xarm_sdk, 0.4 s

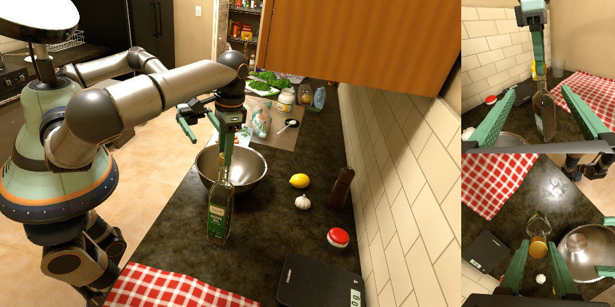R 386 -392 309, 0 0 -100, 16 99 0, 32. L 395 -279 306, 1 -98 -21, -100 -1 -1, 80. Camera 79 -895 715, 45 70 -56, 87 -49 8
right.set_servo_cartesian([385.8, -392.2, 308.7, -179.9, 0.0, 170.7])
right.set_gripper_position(336)
left.set_servo_cartesian([394.9, -278.7, 306.1, -178.1, -78.0, -91.2])
left.set_gripper_position(850)

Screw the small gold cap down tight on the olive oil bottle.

right.set_servo_cartesian([385.7, -392.1, 299.5, -179.9, -0.3, 166.3])
right.set_gripper_position(0)
